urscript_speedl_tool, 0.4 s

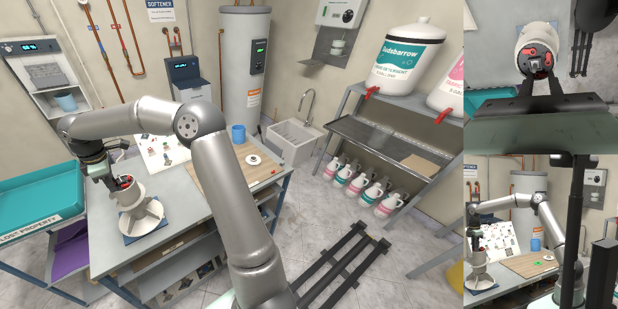R -404 482 411, -1 100 1, 52 1 -85, 29. Base. Camera 736, 0 65 76, 100 0 0

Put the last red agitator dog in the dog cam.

speedl(in_tool([0.026, -0.007, -0.092, 0.00, 0.00, 0.09]), a=5)
rq_move(187)
set_base([0.000, 0.000, 0.000])
